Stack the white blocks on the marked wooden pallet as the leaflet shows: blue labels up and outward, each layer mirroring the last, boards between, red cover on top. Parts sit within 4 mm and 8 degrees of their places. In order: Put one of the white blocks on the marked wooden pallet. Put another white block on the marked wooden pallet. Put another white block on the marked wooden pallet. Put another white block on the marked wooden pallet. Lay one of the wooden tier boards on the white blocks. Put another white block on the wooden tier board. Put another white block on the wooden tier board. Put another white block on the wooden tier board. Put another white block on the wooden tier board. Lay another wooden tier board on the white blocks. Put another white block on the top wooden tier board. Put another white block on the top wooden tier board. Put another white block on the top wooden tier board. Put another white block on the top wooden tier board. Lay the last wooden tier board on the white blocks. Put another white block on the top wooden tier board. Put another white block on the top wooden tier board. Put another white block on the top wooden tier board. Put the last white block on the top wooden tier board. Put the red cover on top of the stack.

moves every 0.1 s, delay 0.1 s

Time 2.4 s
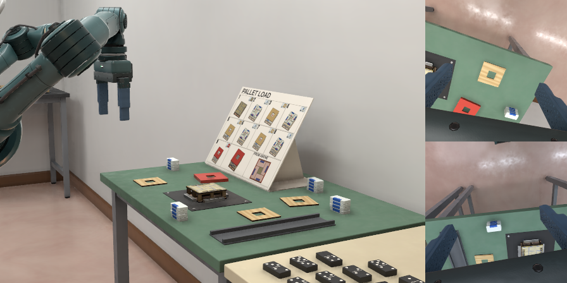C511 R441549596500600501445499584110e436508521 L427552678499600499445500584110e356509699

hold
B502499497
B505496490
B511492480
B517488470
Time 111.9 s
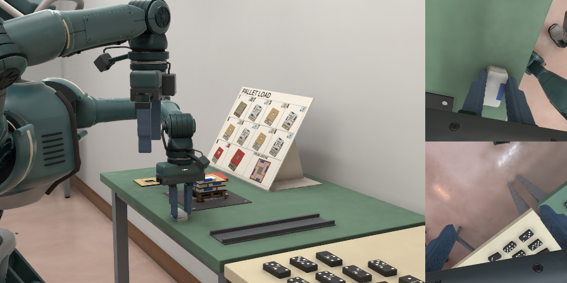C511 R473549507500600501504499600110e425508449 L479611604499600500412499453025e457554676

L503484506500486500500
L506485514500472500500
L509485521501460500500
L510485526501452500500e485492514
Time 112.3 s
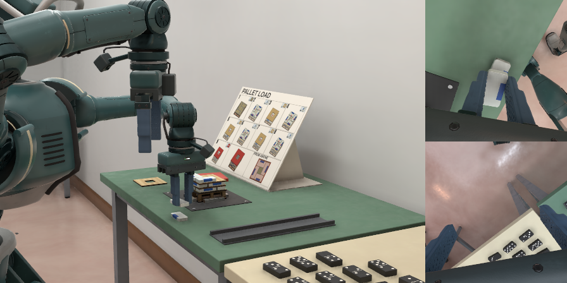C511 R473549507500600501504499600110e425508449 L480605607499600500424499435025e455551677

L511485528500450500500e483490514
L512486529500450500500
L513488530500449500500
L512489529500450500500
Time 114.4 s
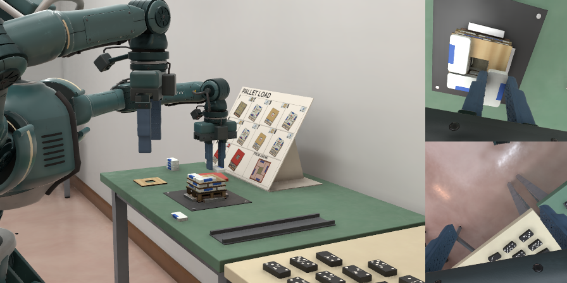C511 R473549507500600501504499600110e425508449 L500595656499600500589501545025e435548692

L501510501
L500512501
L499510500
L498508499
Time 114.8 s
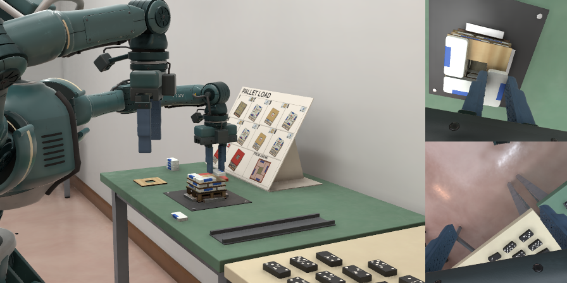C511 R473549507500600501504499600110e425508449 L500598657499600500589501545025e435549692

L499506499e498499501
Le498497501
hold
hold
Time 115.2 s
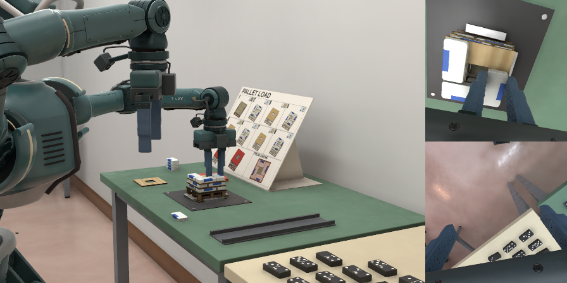C511 R473549507500600501504499600110e425508449 L499601656499600500589501545025e434549692

hold
L500500500500500500515
hold
hold
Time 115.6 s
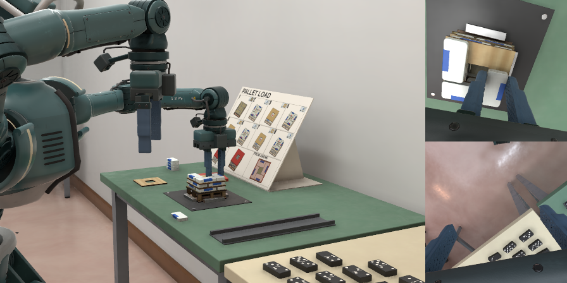C511 R473549507500600501504499600110e425508449 L499601656499600500589501545031e434549692

hold
L500499500
L500494500
L500489501
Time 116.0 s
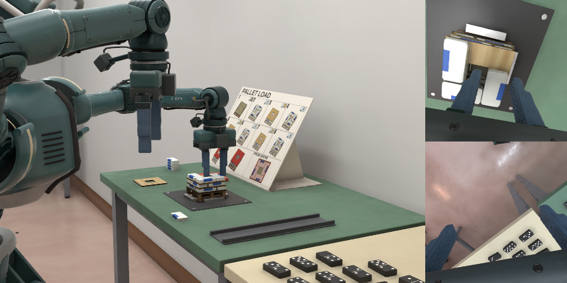C511 R473549507500600501504499600110e425508449 L499600656499600500589501545040e434549692

L498487505
L494488513
L487493530
L481498547
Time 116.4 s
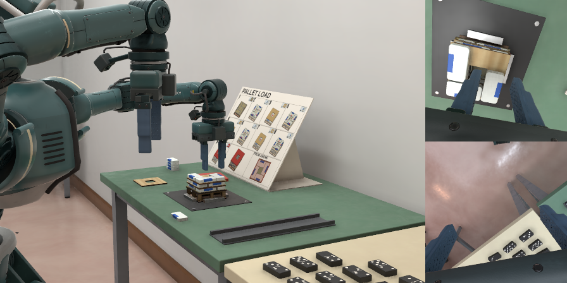C511 R473549507500600501504499600110e425508449 L497595662499600500589501545040e430548694

L476501557
L475502561
L474503562
L474504563
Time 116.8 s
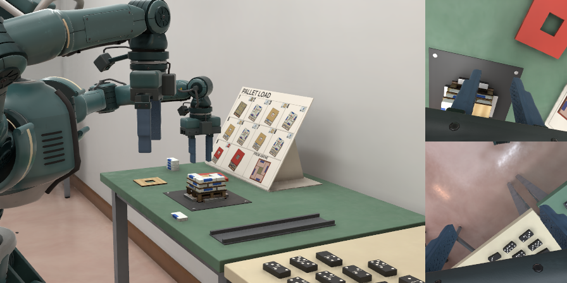C511 R473549507500600501504499600110e425508449 L486596687499600500589501545040e413550699

L474505562
L474506562
L474507562e480503501
L475507561e486503500
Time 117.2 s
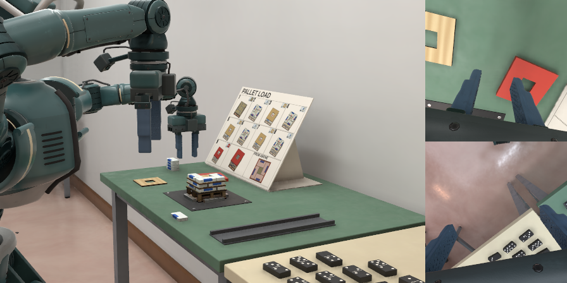C511 R473549507500600501504499600110e425508449 L476598710499600500589501545040e404550699

L476508559e491502500
L478508553e496501500
L484507537
L492504520
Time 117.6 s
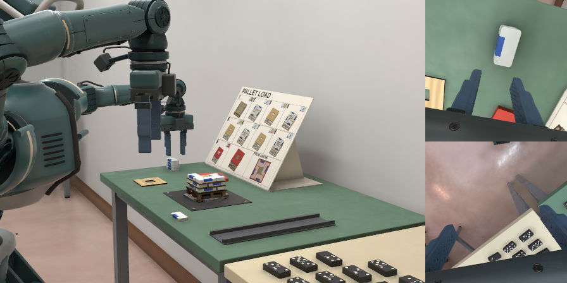C511 R473549507500600501504499600110e425508449 L466601733499600499589501545040e400551699

L497501508
L499500503
hold
L501500500
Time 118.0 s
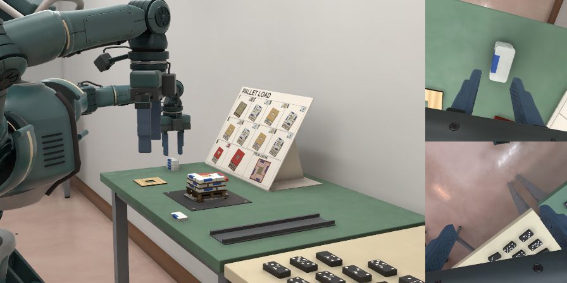C511 R473549507500600501504499600110e425508450 L465602736499600500589501545040e400551699

hold
hold
L502505500
L504510501
L503512501
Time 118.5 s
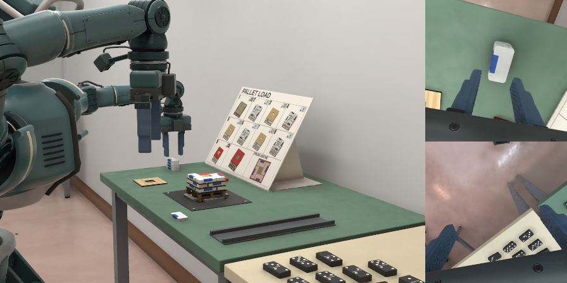C511 R473549507500600501504499600110e425508450 L466604736499600500589501545040e401551699

L501511500
L500509500
L501506500
hold
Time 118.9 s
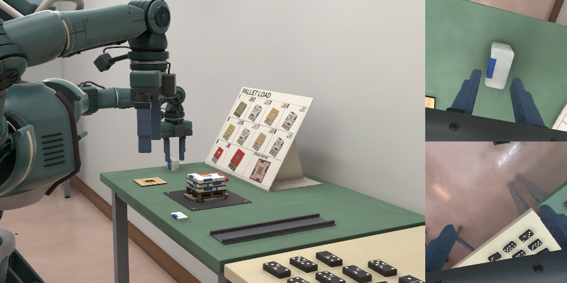C511 R473549507500600501504499600110e425508450 L466607737499600500589501545040e401551699

L500501500
hold
hold
L500500500500500500476
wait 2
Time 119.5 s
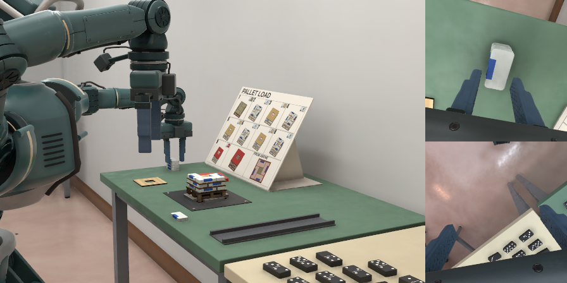C511 R473549507500600501504499600110e425508450 L466608736499600500589501545035e401551699

hold
hold
hold
L500497500
L500491500
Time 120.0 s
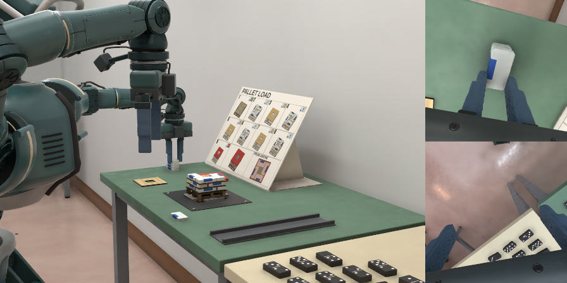C511 R473549507500600501504499600110e425508450 L466607737499600500589501545025e401551699

L501486497500502500500
L502484493500506500500
L506483481500513500500
L511483464500523500500
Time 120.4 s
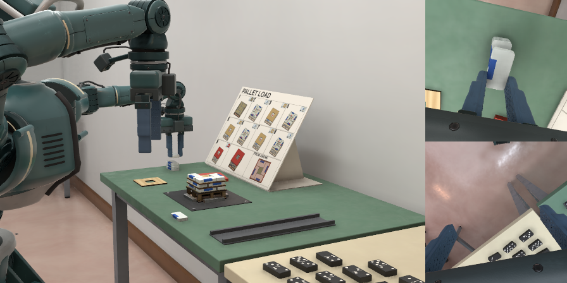C511 R473549507500600501504499600110e425508450 L467602734499600500592501540025e401551699

L514483451500530501500
L516484445499532501500
L518487441499533500500
L519490439499534500500
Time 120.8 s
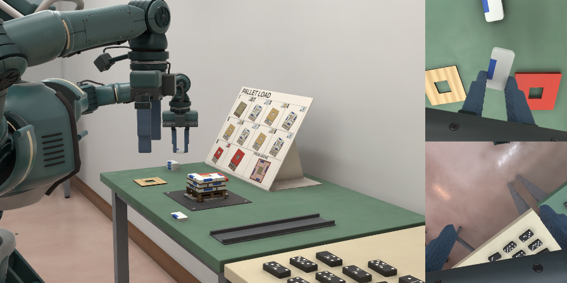C511 R473549507500600501504499600110e425508450 L473595714499600500600501499025e400551699

L518492440499533500500
L518495439499533501500
L518498440499533500500
L519501439500533500500e529496496
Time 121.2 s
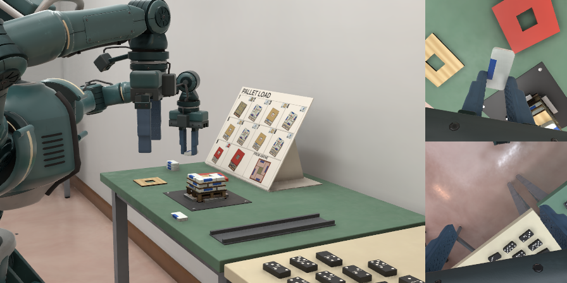C511 R473549507500600501504499600110e425508450 L481592689499600500588501452025e407551699

Re500496500 L518504440500533500500e531493494
L517507444499532500500
L513506456499526500500
L508505472499518500500
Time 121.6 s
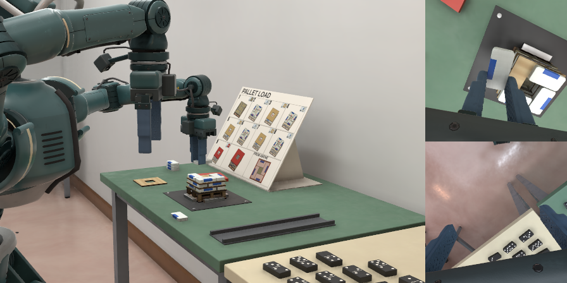C511 R473549507500600501504499600110e425507449 L488594665499600500557501418025e420549697

L504502487499509500500
L502501495500504500500
hold
hold
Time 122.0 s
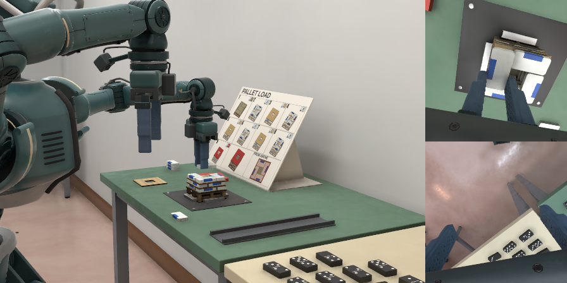C511 R473549507500600501504499600110e425507449 L490595660499600500546501411025e425549696

hold
L499506500
L499511500500501499500
L500512500
L500509499
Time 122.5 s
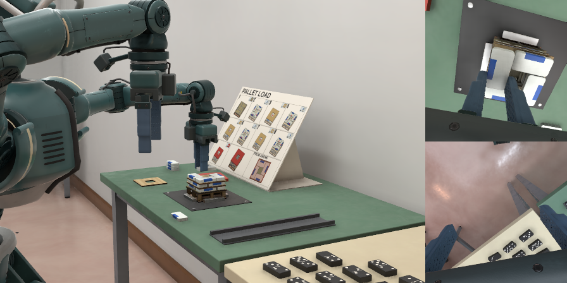C511 R473549507500600501504499600110e425507449 L490597660499600500545501411025e425549696

L500507498
L500505499
L500503500
hold
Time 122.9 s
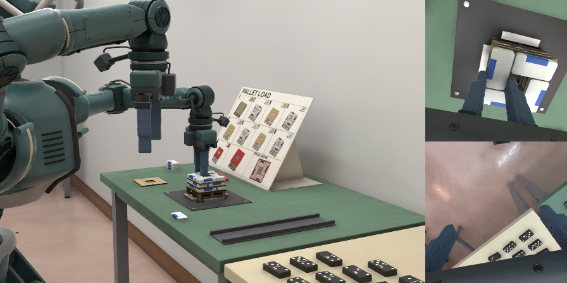C511 R473549507500600501504499600110e425507449 L490600659500600500545500411025e425550696

hold
L500500500500500500515
hold
hold
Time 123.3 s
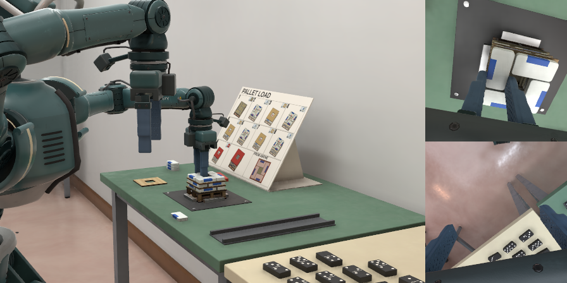C511 R473549507500600501504499600110e425507449 L490601659500600500545500411030e425550696

hold
L500499500
L500494500
L499488500
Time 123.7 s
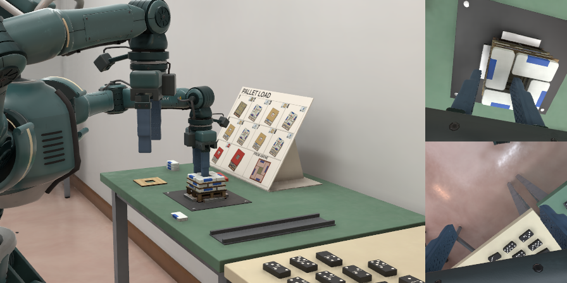C511 R473549507500600501504499600110e425507449 L490601659500600500545500411040e425550696

L496486503
L490487508
L478491519
L467496529
